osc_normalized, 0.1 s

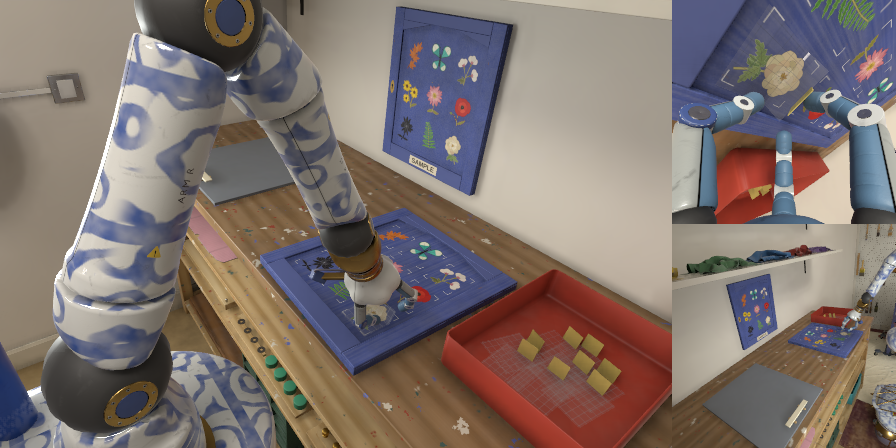R 489 69 55, 48 11 -87, 85 19 49, 44, tips 0 -30 147, 26 15 147, -26 15 147. Base. Camera 59 -345 593, 51 68 -53, 81 -59 3

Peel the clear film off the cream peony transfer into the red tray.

[-0.005, -0.005, 0.005, -0.006, 0.021, 0.037, 0.38, 0.000, 0.000, 0.000, 0.000, 0.000, 0.000, 0.000, 0.000, 0.000, 0.000, 0.000, 0.000]
